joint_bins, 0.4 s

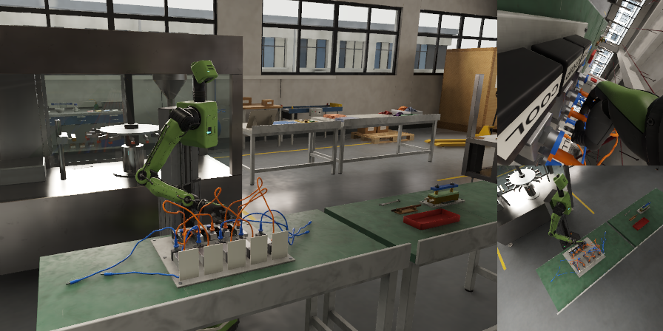R joints -23 30 104 -1 -55, 467 -324 940, 83 -50 -24, 51 86 -1, 8, tips 17 31 106, 18 62 108, 6 45 63, -10 43 56. Torso joints 820. Base. Camera 1474 -1677 1629, -53 81 -24, 83 55 1

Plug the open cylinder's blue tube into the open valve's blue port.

127 129 129 127 129 29 128 128 128 128 127 128 128 127 133 128 127 133 128 128 128 128
